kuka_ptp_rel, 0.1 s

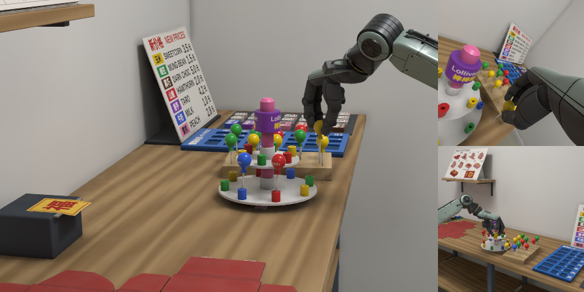R joints 11 -1 116 -30 -73 36, 554 -187 996, 15 -18 -97, 63 -74 23, 21, tips 20 35 148, 31 75 150, 8 75 150, -13 52 68. Torso joints 777. Base. Camera 317 1330 1324, 28 -93 -24, -96 -29 -2

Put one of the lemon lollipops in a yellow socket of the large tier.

PTP_REL {A1 -4.01, A2 0.85, A3 -0.50, A4 -4.20, A5 -4.79, A6 5.59}
GRIP(5.6)
